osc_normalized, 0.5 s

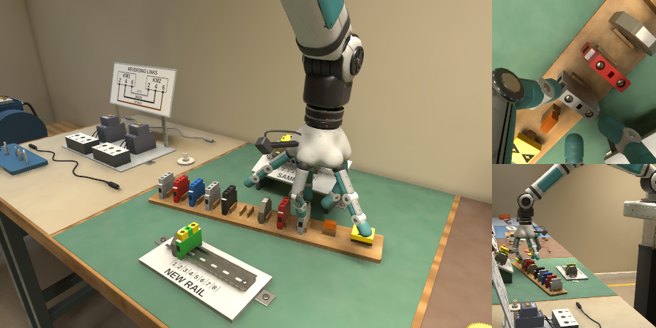R 669 -238 915, 1 5 -100, 91 -42 -1, 45, tips 0 -31 146, 113 -37 129, 18 25 146, -18 25 146, -111 -36 131. Camera 144 -244 1220, 89 21 -41, 23 -97 -1

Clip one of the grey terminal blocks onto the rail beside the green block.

[-0.002, -0.002, -0.028, 0.000, 0.000, 0.000, 0.51, 0.000, 0.027, -0.004, 0.000, 0.000, 0.000, -0.019, -0.018, 0.000, 0.012, -0.027, 0.000, 0.008, 0.000, 0.008]
